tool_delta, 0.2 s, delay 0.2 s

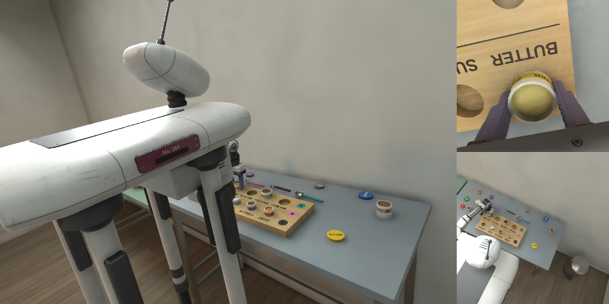R -49 595 1248, 0 100 0, -73 0 68, 51. Base. Camera 649, -5 31 95, 99 16 0

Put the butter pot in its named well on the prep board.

R500500500500500500517
